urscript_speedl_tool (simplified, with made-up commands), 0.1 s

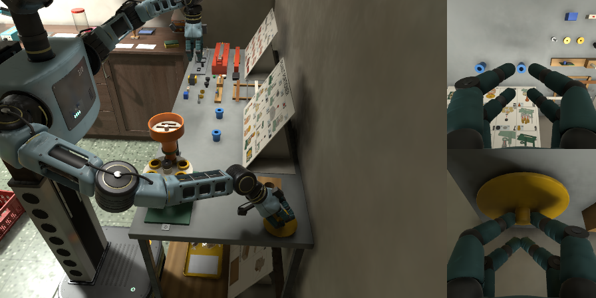R 188 736 567, 65 76 4, -7 0 100, 13, tips 18 -13 131, 19 16 131, -19 5 131, -19 -8 130. L -110 486 1158, 0 100 -1, 7 1 100, 15, tips 19 16 131, 19 -15 131, -19 -15 131, -19 15 131. Base. Camera 1631, 0 64 77, 100 0 0

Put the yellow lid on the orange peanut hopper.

right: speedl(in_tool([-0.020, -0.001, -0.023, 0.00, 0.00, 0.00]), a=5)
right: rq_move(255)
right: set_thumb([0.000, 0.000, 0.000])
right: set_index([0.000, 0.000, 0.000])
right: set_middle([0.000, 0.000, 0.000])
right: set_ring([0.000, 0.000, 0.000])
left: speedl(in_tool([0.000, 0.000, 0.000, 0.00, 0.00, 0.00]), a=5)
left: rq_move(222)
left: set_thumb([0.000, 0.000, 0.000])
left: set_index([0.000, 0.000, 0.000])
left: set_middle([0.000, 0.000, 0.000])
left: set_ring([0.000, 0.000, 0.000])
set_base([0.000, 0.000, 0.00])
